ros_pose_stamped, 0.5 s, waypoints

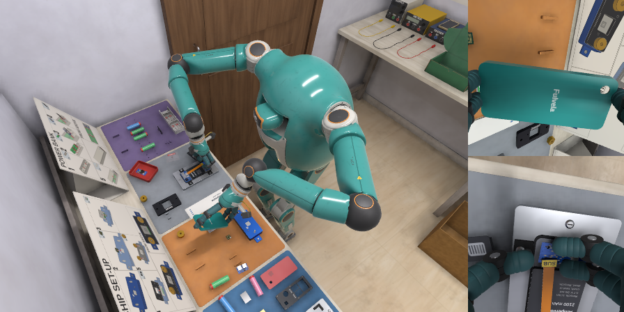R 399 -92 15, -5 6 -100, -24 97 7, 18, tips 0 -19 129, 12 13 129, -12 19 131. L 516 216 129, 61 -4 -79, 79 8 61, 120, tips 0 70 145, 12 -66 147, -12 -68 147. Base. Camera 691 629 1008, -33 -54 -78, -85 53 0
right_pose: {position: {x: 0.3993, y: -0.0923, z: 0.0154}, orientation: {x: 0.123, y: -0.992, z: -0.032, w: 0.023}}
right_gripper: {position: 0.0175}
right_thumb: {thumb_x: 0.0000, thumb_y: -0.0186, thumb_z: 0.1293}
right_index: {index_x: 0.0115, index_y: 0.0132, index_z: 0.1290}
right_middle: {middle_x: -0.0115, middle_y: 0.0189, middle_z: 0.1307}
left_pose: {position: {x: 0.5160, y: 0.2164, z: 0.1293}, orientation: {x: 0.644, y: 0.692, z: 0.207, w: 0.251}}
left_gripper: {position: 0.1196}
left_thumb: {thumb_x: 0.0000, thumb_y: 0.0698, thumb_z: 0.1450}
left_index: {index_x: 0.0115, index_y: -0.0659, index_z: 0.1473}
left_middle: {middle_x: -0.0115, middle_y: -0.0679, middle_z: 0.1471}
base: {forward: 0.0000, left: 0.0000, turn_left: 0.000}

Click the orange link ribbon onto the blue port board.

right_pose: {position: {x: 0.4294, y: -0.0995, z: 0.0265}, orientation: {x: 0.056, y: -0.998, z: -0.011, w: 0.009}}
right_gripper: {position: 0.0184}
right_thumb: {thumb_x: 0.0000, thumb_y: -0.0181, thumb_z: 0.1302}
right_index: {index_x: 0.0115, index_y: 0.0180, index_z: 0.1308}
right_middle: {middle_x: -0.0115, middle_y: 0.0170, middle_z: 0.1308}
left_pose: {position: {x: 0.5161, y: 0.2164, z: 0.1294}, orientation: {x: 0.644, y: 0.692, z: 0.207, w: 0.251}}
left_gripper: {position: 0.1045}
left_thumb: {thumb_x: 0.0000, thumb_y: 0.0576, thumb_z: 0.1476}
left_index: {index_x: 0.0115, index_y: -0.0562, index_z: 0.1493}
left_middle: {middle_x: -0.0115, middle_y: -0.0588, middle_z: 0.1492}
base: {forward: 0.0000, left: 0.0002, turn_left: 0.000}
